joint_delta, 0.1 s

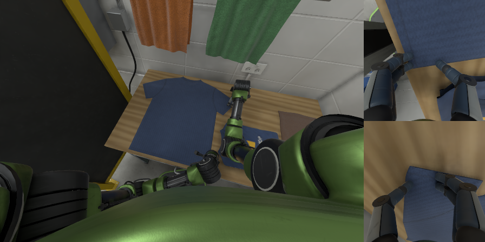R joints 22 18 92 -10 -72 -165, 588 -449 820, 0 0 -100, -79 61 0, 44, tips 0 -31 145, 12 30 147, -12 30 147. L joints -81 -3 118 -26 -85 -142, 189 -164 820, 0 1 -100, 78 -62 -1, 45, tips 0 32 145, 12 -30 147, -12 -30 147. Torso joints 563. Base. Head -8 62. Camera 96 -11 1550, 46 -6 -88, -14 -99 0

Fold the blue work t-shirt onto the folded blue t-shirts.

R500499498500502501501t500500500i500500500m500500500 L500500496500503502501t500500500i500500500m500500500 B500500500 E500500
